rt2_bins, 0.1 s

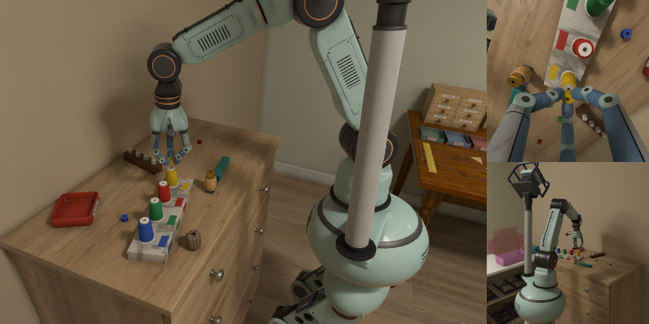R 397 298 114, 0 0 -100, 95 30 1, 13, tips 0 -14 146, 12 7 146, -13 7 146. Base. Camera -140 821 563, 44 -73 -52, -84 -55 6

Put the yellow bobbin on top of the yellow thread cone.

0 129 128 125 128 128 128 255 128 128 128 128 128 128 128 128 128 128 128 128
